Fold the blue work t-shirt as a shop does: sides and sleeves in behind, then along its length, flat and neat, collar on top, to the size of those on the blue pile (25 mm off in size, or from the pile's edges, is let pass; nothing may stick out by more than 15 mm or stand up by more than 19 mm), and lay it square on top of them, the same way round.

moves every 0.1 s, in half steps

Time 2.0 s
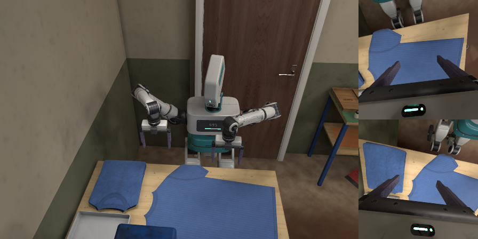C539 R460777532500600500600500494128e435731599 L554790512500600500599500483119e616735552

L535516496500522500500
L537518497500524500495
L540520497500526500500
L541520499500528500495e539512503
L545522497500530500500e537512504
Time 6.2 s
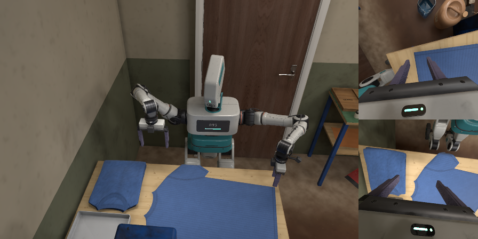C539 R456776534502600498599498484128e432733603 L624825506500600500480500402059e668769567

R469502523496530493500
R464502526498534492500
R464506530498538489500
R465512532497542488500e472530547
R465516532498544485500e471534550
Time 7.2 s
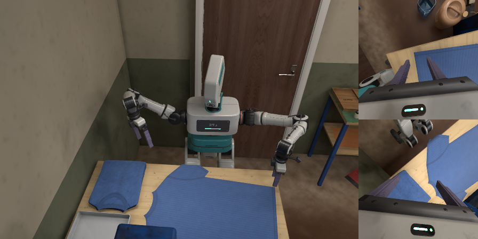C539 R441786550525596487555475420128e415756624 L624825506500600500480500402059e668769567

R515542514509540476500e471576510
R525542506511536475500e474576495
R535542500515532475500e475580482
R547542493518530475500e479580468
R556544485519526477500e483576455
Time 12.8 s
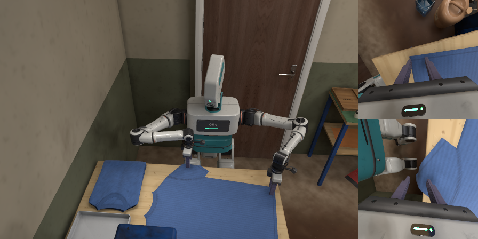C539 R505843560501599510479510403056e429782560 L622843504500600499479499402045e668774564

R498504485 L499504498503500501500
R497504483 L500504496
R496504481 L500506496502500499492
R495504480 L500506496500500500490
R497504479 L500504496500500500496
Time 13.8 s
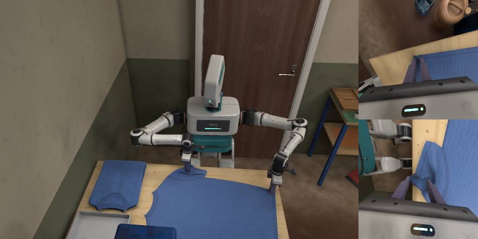C539 R503842550501599510478510403057e429784559 L622843501500600499479499402005e666773562

R497504476 L499504494503500501493
R498504478 L499504494
R498502480 L499504491
R496502481 L498504489
R497504483 L498504492500500500490
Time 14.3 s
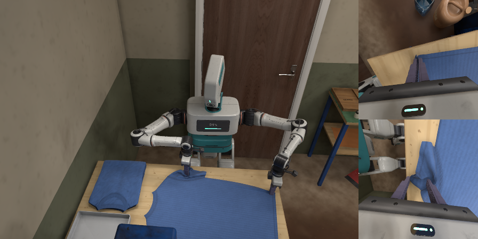C539 R502843544501599510478511403057e430784559 L621843499500600500479500402004e665773561

R497502488
R499502494
hold
hold
hold
R499504498497500499497
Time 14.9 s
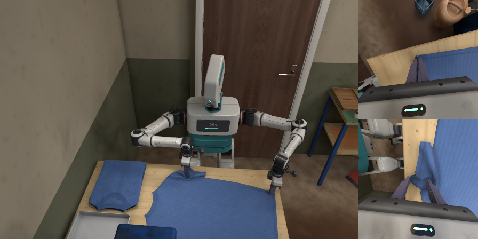C539 R502843543501599510479510403057e430784559 L621843499500600500479500402004e665773560

R501506497494500501500
R501506497491500501496
R499506498489500502504
R499506498491500501509
R500506500494500501500
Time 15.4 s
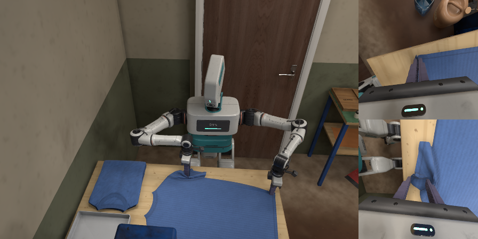C539 R502843542500600501478501402050e429784559 L621843499500600500479500402004e665773560

hold
hold
R499504498500500500493
hold
hold
hold
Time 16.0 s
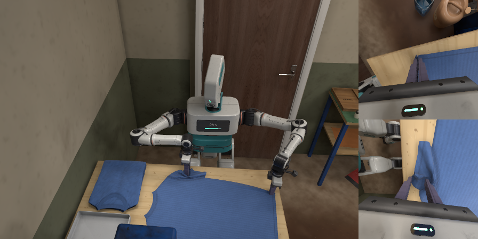C539 R502843542500600500479500402045e429784560 L621843499500600500479500402004e665773560

R500504500500500500495
R499504498
R499504498500500500494
R498504497
R500504496501500502495
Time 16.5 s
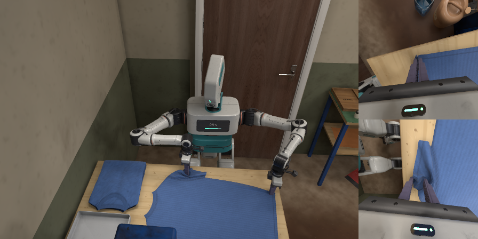C539 R502843542500600500479500402034e429784560 L621843499500600500479500402004e665773560

R500504496
R498504497500500500494
R498504497
R498504497500500500495
R499504494
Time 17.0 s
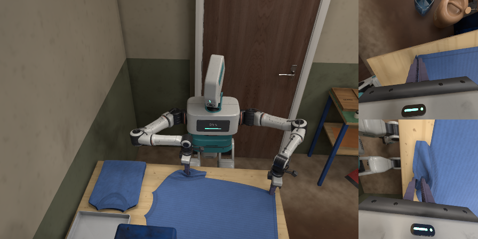C539 R502843541500600500479500402018e429784560 L621843499500600500479500402004e665773560

R500504496501500502494
R498504497
R498504497500500500494
R498504497500502500494
R500504496
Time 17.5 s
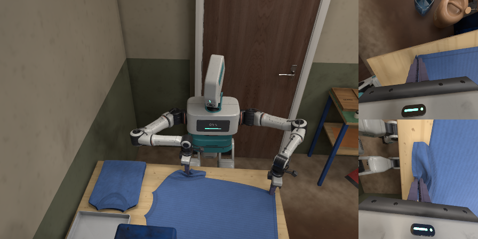C539 R501843541500600500478500402005e429784559 L621843499500600500479500402004e665773560

R499504494500500500500
R499504494
hold
hold
hold
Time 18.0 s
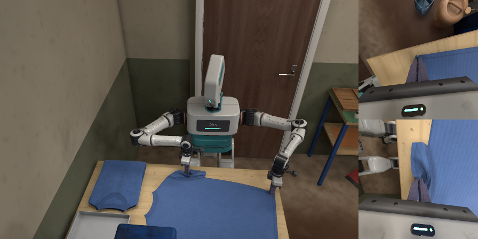C539 R501843540500600500478500402005e429784559 L621843499500600500479500402004e665773560

R495478499e494484506 L502494496
R489452502e496470509 L503484494
R492434502 L500476493
R498426501 L499472494
R502420499 L498470489
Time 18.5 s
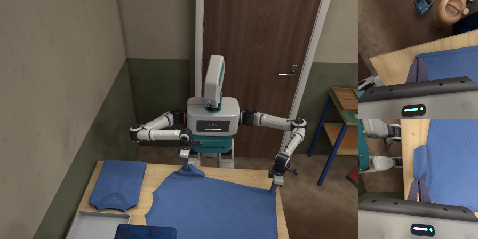C539 R500828540500600500478500402005e429777561 L622838498500600500479500402004e664772560

R500422500 L499472487e489480493
R500428500e509448507 L495474484e487482489
R500432496e509444511 L496476481
R495440475e512448512 L495480480
R489450453e515452510 L496482477
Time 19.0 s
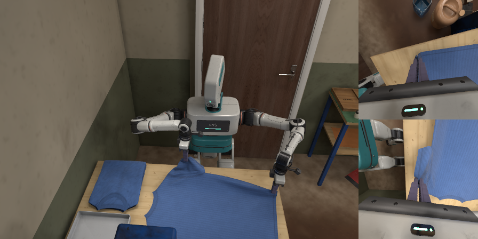C539 R499809536500600500478500402005e432764563 L620831493499600500479500402004e660768557

R486458436e518460503 L495484475
R485464428e522464498 L495488475
R484472426e523470496 L494490474
R485480428e525482488 L495492475
R485488432e526482489 L496496477
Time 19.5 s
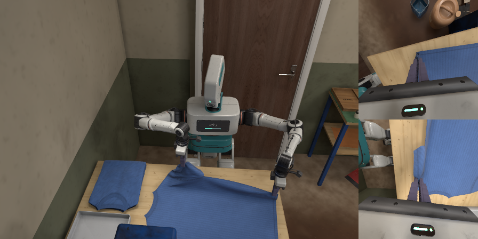C539 R495801517500600501478501402005e438756562 L619828486500600501479500402004e655767552

R487494438e524484490 L494498478
R489498451e519494489 L496500481
R492502463 L496500486
R495502480
hold
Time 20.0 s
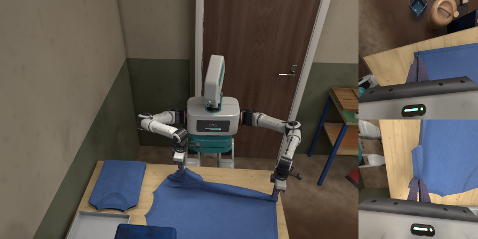C539 R493801507500600500478501402005e443754559 L618828482500600500479500402004e651767549

hold
hold
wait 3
L501500502
hold
hold
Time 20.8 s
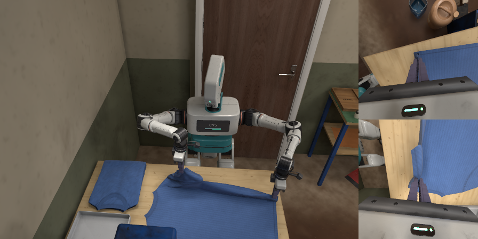C539 R493801507500600500478500402005e443754559 L618828482500600500479500402004e652767549

hold
R494506478 L500502493
R487512454 L500502484
R485518439 L498504478
R484522433 L496506477
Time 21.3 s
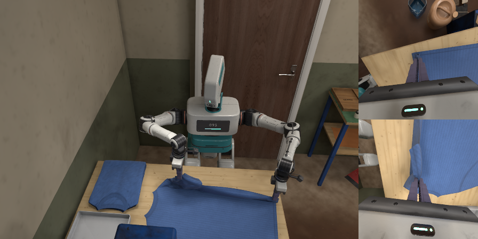C539 R490804497500600501478501402005e446756555 L618829479500600501479500402004e649767547

R484530430 L496508477
R484538430 L496510477499500498500
R486546434 L496512477
R488550440 L497514479
R487556447 L497518483
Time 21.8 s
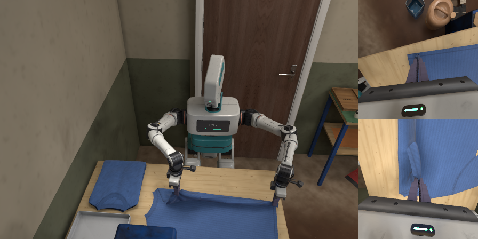C539 R486815479500600501478501402005e456762547 L617832473500600500479500402004e644769543

R489558453 L496518486
R491558461 L497518488
R495558468 L498518489
R496556477 L498516492
R497550483 L499514494
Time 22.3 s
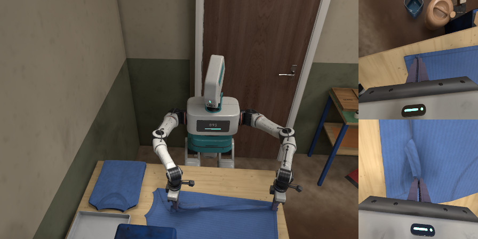C539 R484831470500600500478500402005e462771542 L616837470500600500479500402004e641772541

R497544488 L500514496e497500499
R498540492 L501514497
R499532494 L499510498
R498520497
R501510497 L500502500
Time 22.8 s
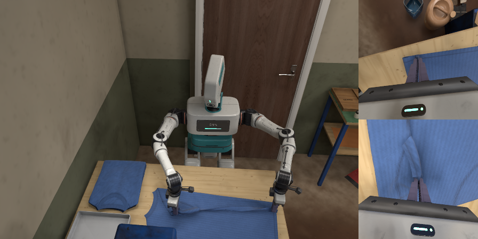C539 R484840469500600500478500402005e463776540 L616839469500600500479500402004e641772540

R500504500
hold
hold
R502484515 L500494504
R504468530 L501488509
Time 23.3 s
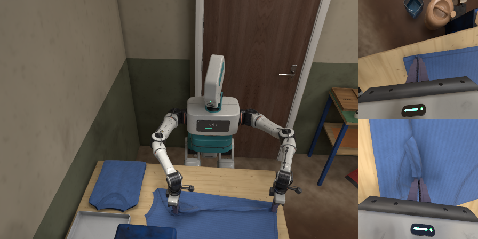C539 R484838471500600500478500402005e461775541 L616839470500600500479500402004e641772541

R504456542 L503482512
R505450548 L504482514
R505446553e462462527 L505480516
R507442556 L505478516
R506444554 L504478514
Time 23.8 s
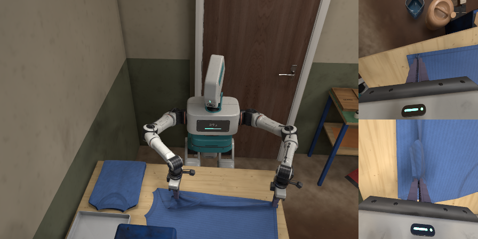C539 R486823485500600499478499402005e449766549 L617833474500600500479500402004e645770543

R504448551 L504482514
R505456544 L503484512
R504464535 L502486511
R501484513 L501494502
R497506490 L499502494
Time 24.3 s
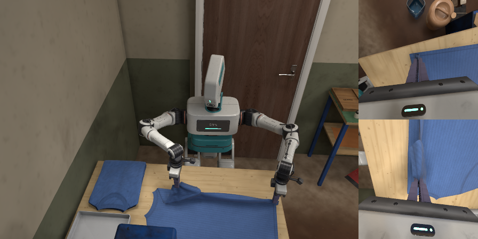C539 R487815493500600500478500402005e444761554 L618830476500600500479500402004e647768545

R495524473 L497508488
R492532463 L497512483
R491542461 L497516483
R491548461 L495518484
R493552465 L496520486
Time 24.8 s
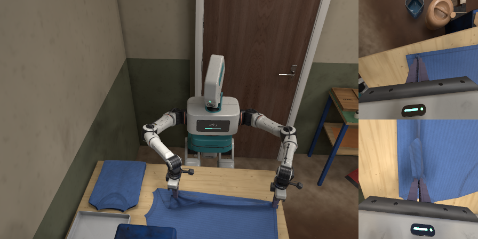C539 R485826483500600500478501402005e449766549 L616834472500600500479500402004e643770542

R494554471 L497522488e489504493
R496554477 L498520489
R495550484 L499518494
R497542490 L500516496
R499532494 L499514498
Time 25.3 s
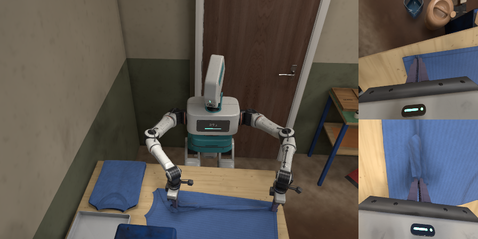C539 R483839478500600500478500402005e451773546 L616839470500600500479500402004e641772541

R501518497
L500502500
R500500500
hold
hold
R495480491 L500496500
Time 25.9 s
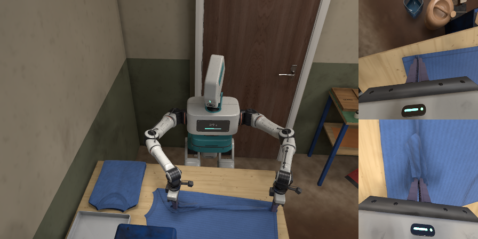C539 R483840478500600500478500402005e451774545 L616840470500600500479500402004e641772540

R492460486 L500492500
R497438502 L502484503
R503422524 L501478506
R508414544e482450525 L502474511
R514418559 L504476514
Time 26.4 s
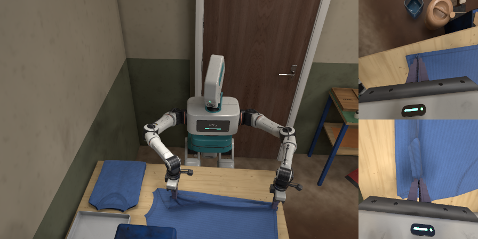C539 R484821483500600499478500402005e450766548 L616834471500600500479500402004e642771541

R515428572 L507476519
R517440580 L506478522
R519454587 L504480523
R520468588 L505484525
R519482587 L506488526e521488520
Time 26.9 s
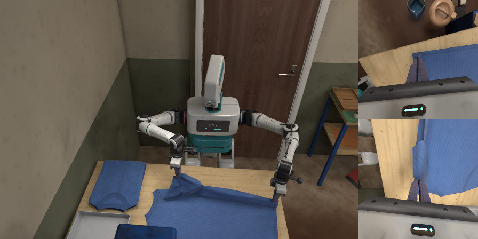C539 R489807506500600499478499402005e440758559 L618829478500600500479500402004e647768546

R518492582 L505490525e520490518
R514502571 L504494523e518496515
R512508556 L504496519e514496512
R510508536 L503498512
R504506519 L501500506
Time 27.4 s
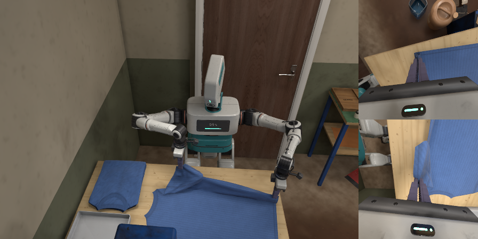C539 R492808521500600499478499402005e434757565 L619828483500600500479500402004e652766550

R496510493 L500502500
R492514470 L501502495
R489510451 L500504488
R488502440 L498504485
R486502434e526498478 L496504481
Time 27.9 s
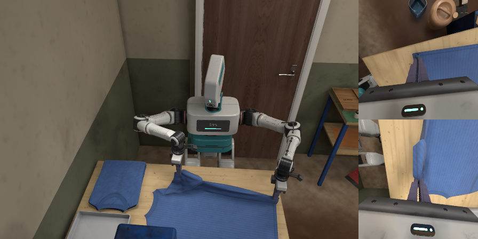C539 R489810509500600501478501402005e436759561 L619828480500600500479500402004e650767548

R484510430 L495506480
R484520426 L494510478
R484530426 L496512477
R485538432 L497516479
R487546438 L497518479
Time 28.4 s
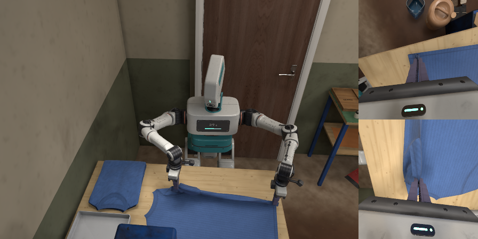C539 R485817490500600501478501402005e444762553 L617832474500600500479500402004e645768544

R488554444 L496520481
R490558452 L495520484
R492556463 L497522488
R495556473 L498520489
R495552480 L499518491
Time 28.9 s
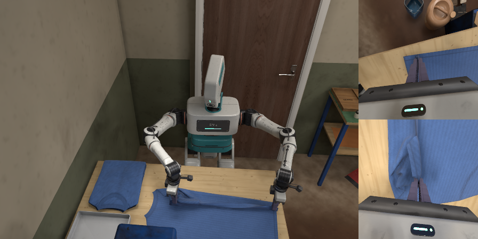C539 R483833480500600500478501402005e450770547 L616837470500600500479500402004e642772541

R496546486 L500516496
R498536492 L501514497
R498528497 L499510498
R499514498
L500502500
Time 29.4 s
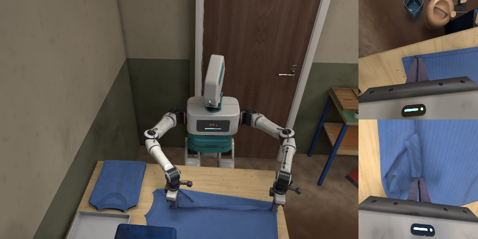C539 R482840478500600500478500402005e450774546 L616840470500600500479500402004e641773540

hold
hold
R503482489 L497500499
R504460479
R508440486 L498492501
R512428500 L500484504
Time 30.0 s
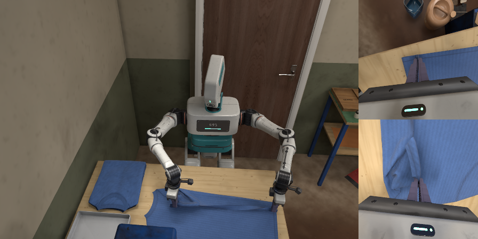C539 R484831475500600500478500402005e454772544 L616839470500600500479500402004e641773540

R516422519 L501476509e504482507
R519422535 L502476511
R518426550e482454525 L504476514
R518434562 L503478517
R520444574 L505478520
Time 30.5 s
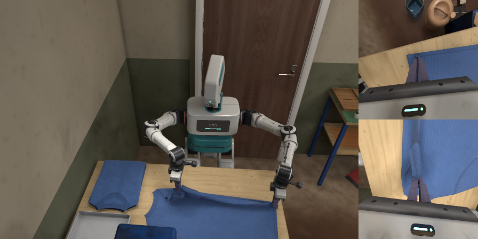C539 R489811488500600499478499402005e451760550 L617833473500600500479500402004e644769543

R522454580 L503480521
R523464586 L505484525
R523476591 L506488526
R523488593 L506490526
R524500595e468490533 L506492529
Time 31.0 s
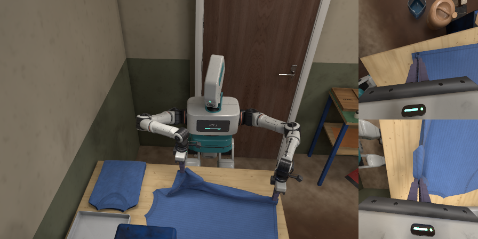C539 R495804512500600499478499402005e441755559 L618829480500600500479500402004e650767548

R524514592e471494529 L506496529
R523524591e473500525 L506498526
R521534583e474506520 L505502525
R516540574e479508515 L504504523
R513538557 L504504519
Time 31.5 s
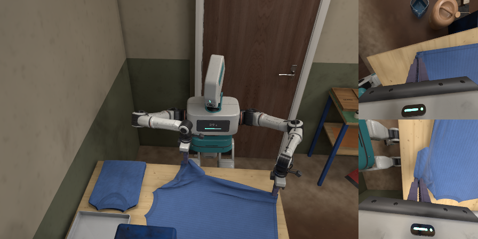C539 R500812535500600499478499402005e433755566 L619829487500600500479500402004e656767552

R511534542 L504504514
R507526528 L503502510
R503516517
R501508506 L501500502
R501502502
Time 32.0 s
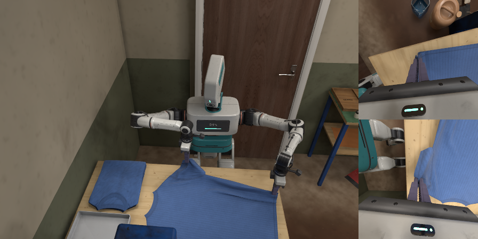C539 R502817540500600500478500402005e432757567 L620829489500600500479500402004e657768554

hold
hold
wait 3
R497490490 L498500497
R493480481 L498498492
R492476475 L498498489
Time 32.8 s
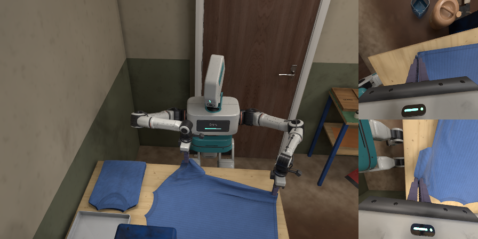C539 R501814537500600500478500402005e432757567 L620829488500600500479500402004e657768553

R490476471 L498498489
R490476467 L498498489
R488476463 L497498488
R485480458 L498498485
R483484455 L498500485
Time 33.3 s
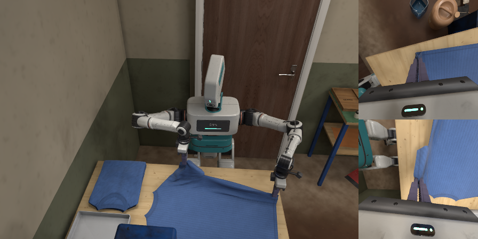C539 R497808527500600500478500402005e434756565 L619829484500600500479500402004e654767551

R482486450e514494492 L498500485
R481486448 L497500483e486494492
R482488446 L495502484
R481496444 L495506484
R481508444 L497510483
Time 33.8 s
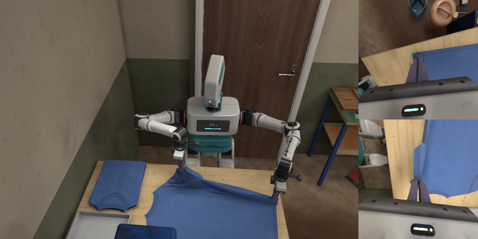C539 R492805512500600501478501402005e438756562 L618830480500600500479500402004e650767548

R481518444 L497508483
R485528446 L498508485
R486536448 L498510485
R487540450 L498510485
R488540452 L498512485
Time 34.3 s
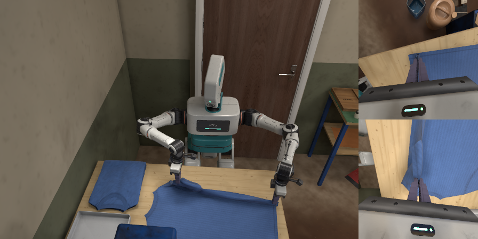C539 R488814498500600501478501402005e441760556 L618832476500600500479500402004e647769545

R490542455 L497512488
R493544457 L497512488
R492542458 L497512488
R493540460 L497512488
R494540462 L498512489
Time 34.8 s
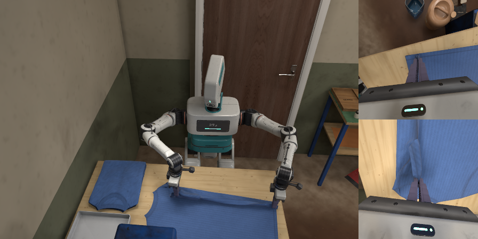C539 R485826487500600501478501402005e446766550 L617836472500600500479500402004e644770543

R496540465 L499512491
R497538467 L500512493
R499536470 L499512494
R498534473 L499510494
R499530475 L499510494
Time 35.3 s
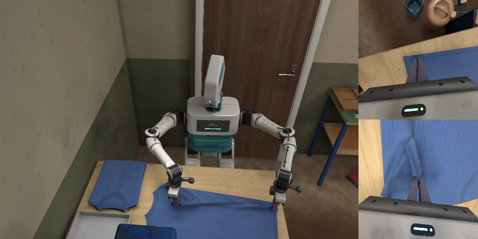C539 R485836478500600500478500402005e451772546 L616839470500600500479500402004e642772541

R500526477 L499510494
R500522481 L500508496
R500514488
hold
R500500500
